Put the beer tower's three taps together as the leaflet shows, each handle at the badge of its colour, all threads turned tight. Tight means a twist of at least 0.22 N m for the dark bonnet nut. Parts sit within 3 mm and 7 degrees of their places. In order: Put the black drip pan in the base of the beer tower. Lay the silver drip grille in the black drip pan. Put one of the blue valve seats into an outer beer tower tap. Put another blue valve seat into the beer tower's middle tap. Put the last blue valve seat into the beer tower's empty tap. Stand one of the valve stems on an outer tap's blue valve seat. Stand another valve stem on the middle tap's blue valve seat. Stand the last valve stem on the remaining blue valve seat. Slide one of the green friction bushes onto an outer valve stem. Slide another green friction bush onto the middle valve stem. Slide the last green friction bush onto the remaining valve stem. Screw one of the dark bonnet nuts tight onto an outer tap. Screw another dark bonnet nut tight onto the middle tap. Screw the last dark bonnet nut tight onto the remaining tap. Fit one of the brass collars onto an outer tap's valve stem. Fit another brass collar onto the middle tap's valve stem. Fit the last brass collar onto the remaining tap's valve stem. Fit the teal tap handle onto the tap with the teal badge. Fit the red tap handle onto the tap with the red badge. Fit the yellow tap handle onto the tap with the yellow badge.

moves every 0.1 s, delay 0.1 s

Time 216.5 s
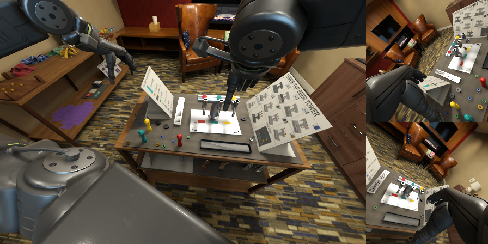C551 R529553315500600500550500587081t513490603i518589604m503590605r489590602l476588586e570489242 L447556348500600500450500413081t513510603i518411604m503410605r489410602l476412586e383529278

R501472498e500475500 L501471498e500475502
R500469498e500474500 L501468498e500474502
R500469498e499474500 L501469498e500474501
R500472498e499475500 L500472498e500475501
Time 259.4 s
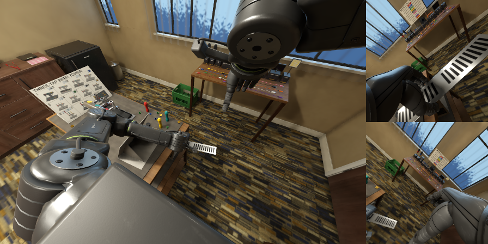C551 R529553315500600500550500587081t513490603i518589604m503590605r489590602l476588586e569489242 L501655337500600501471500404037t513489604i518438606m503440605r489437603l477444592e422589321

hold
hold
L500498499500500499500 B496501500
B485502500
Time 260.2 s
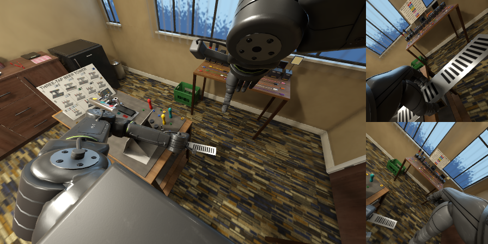C551 R528553313500600500550500587081t513490603i518589604m503590605r489590602l476588586e568488240 L500655336500600500471500404037t513489604i518438606m503440605r489437603l477444592e420588320

B451507501
L504501503 B460506501
B474504500
hold
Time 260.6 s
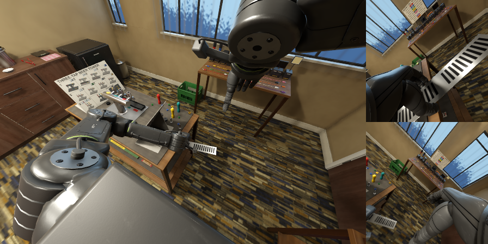C550 R529553316500600500550500587081t513490603i518589604m503590605r489590602l476588586e572489245 L502655338501600501471501404037t513489604i518438606m503440605r489437603l477444592e423589323

B501499501
B506497503
B509495505
B512494507
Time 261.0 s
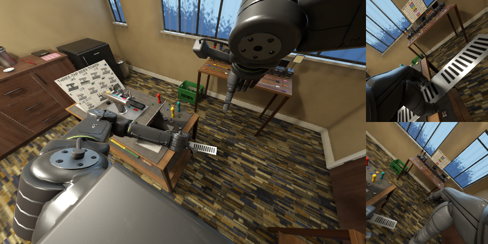C551 R529553315500600499550501587081t513490603i518589604m503590605r489590602l476588586e569489242 L501655337500600500471500404037t513489604i518438606m503440605r489437603l477444592e421589321

L499498496500500500500 B515493508
B519491510
Lt499492499m501502500r501502499 B522489512
B525487514
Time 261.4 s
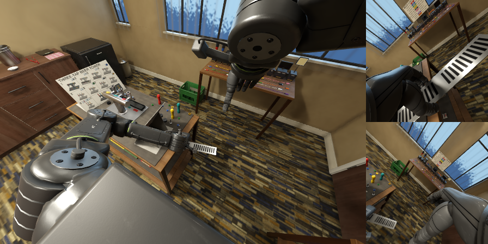C550 R529553315500600500550500587081t513490603i518589604m503590605r489590602l476588586e571489243 L501655337500600500471500404037t513489604i518438606m503440605r489437602l477444592e423589322

B528486515
B532485517
B534483519
L499499499 B537481520
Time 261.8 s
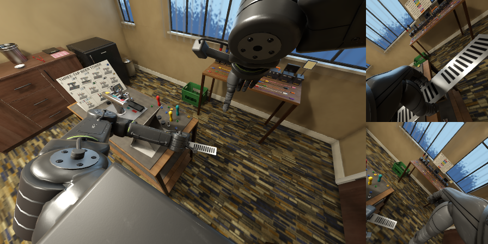C551 R529553315500600500550500587081t513490603i518589604m503590605r489590602l476588586e570489242 L501655337500600500471500404037t512489604i518438606m504440606r490437602l477444592e422589321

B540481521
B543480523
Lr500501500 B545478525
B547477526
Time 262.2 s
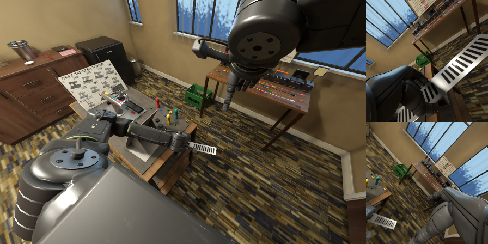C551 R529553315500600500550500587081t513490603i518589604m503590605r489590602l476588586e570489243 L501655337500600500471500404037t512489604i518438606m504440606r490437602l477444592e422589321

B549476527
B552475528
B554474529
B556474530
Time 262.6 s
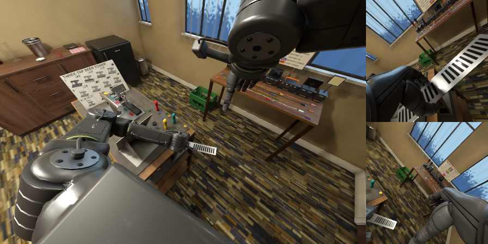C550 R529553315500600500550500587081t513490603i518589604m503590605r489590602l476588586e570489243 L501655337500600500471500404037t512489604i518438606m504440606r490436602l477444592e422589322

B557473531
B558472532
B560471532
Lt501492500 B561471533
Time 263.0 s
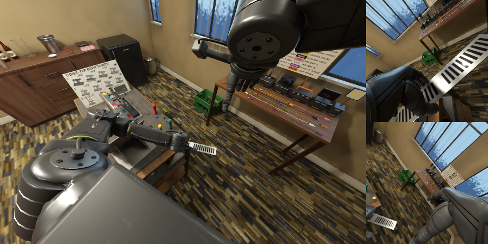C551 R529553315500600500550500587081t513490603i518589604m503590605r489590602l476588586e570489242 L501655337500600500471500404037t512489604i518438606m504440606r490436602l477444592e421589321

B562471533
B563470534
B563470534
B563470535
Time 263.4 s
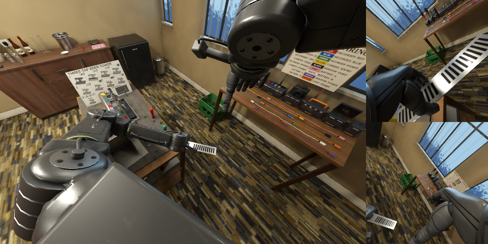C551 R529553315500600500550500587081t513490603i518589604m503590605r489590602l476588586e569489242 L501655337500600500471500404038t513489605i518438606m504440606r490436602l477444592e421589321

B564470535
B564470534
B563470534
B563470534
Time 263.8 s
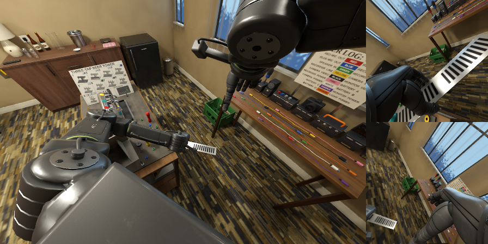C551 R529553315500600500550500587081t513490603i518589604m503590605r489590602l476588586e569489242 L501655337500600500471500404038t513489605i518438606m504440606r490436602l477444592e421589321

B563470534
B562471533
B561471533
B560472532
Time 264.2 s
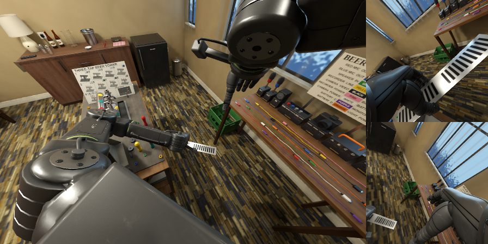C551 R529553315500600500550500587081t513490603i518589604m503590605r489590602l476588586e569488242 L501655337500600500471500404038t513489605i518438606m504440606r490436602l477444592e421589321

B558472532
B556473531
B555474530
B554475529
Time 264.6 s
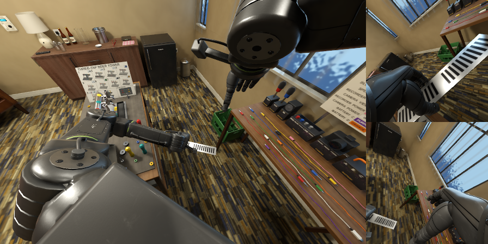C551 R528553315500600500550500587081t513490603i518589604m503590605r489590602l476588586e569488242 L501655337500600500471500404038t513489605i518438606m504440606r490436602l477444592e421589321

B552475528
B549476526
B546477525
B544479524
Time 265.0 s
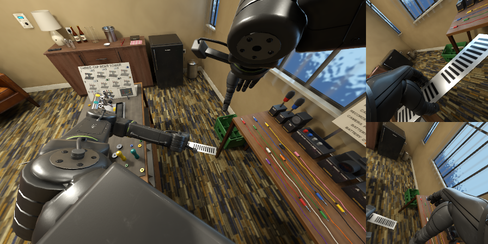C551 R528553315500600499550501587081t513490603i518589604m503590605r489590602l476588586e569488242 L500655337500600500471500404038t513489605i518438606m504440606r490436602l477444592e421589321

B542480523
B540481522
B537482520
B534483518
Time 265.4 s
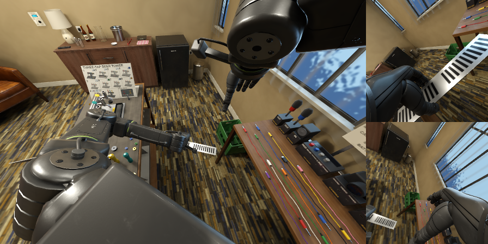C551 R528553315500600500550500587081t513490603i518589604m503590605r489590602l476588586e569488242 L501655337500600500471500404038t513489605i518438606m504440606r490436602l477444592e421589321

B530485517
B527486515
B524488513
B521490512
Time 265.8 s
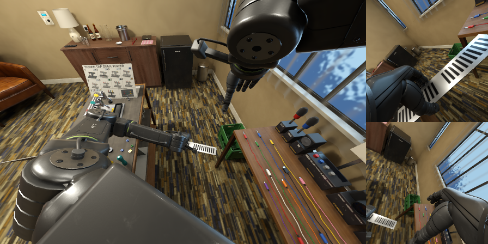C551 R528553315500600500550500587081t513490603i518589604m503590605r489590602l476588586e569488242 L500655337500600500471500404038t513489605i518438606m504440606r490436602l477444592e421589321

B518491510
B515492508
B512494506
B508496504
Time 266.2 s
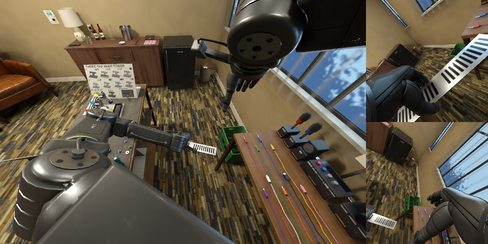C551 R528553315500600500550501587081t513490603i518589604m503590605r489590602l476588586e569488242 L500655337500600500471500404038t513489605i518438606m504440606r490436602l477444592e421589321

Lt500492499m500503499r499501500l501500500 B504498502
B502499502
B503499504
B506497509
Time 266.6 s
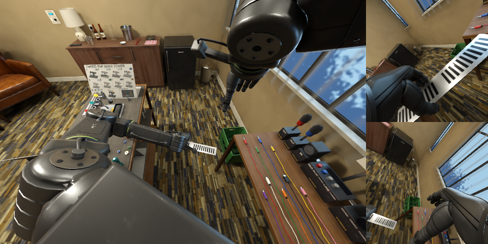C551 R528553315500600500550500587081t513490603i518589604m503590605r489590602l476588586e570488242 L501655337500600500471500404037t513489604i518438606m504441606r489436602l477444592e421589321

B510496516
B515494522
B519492527
B522491532
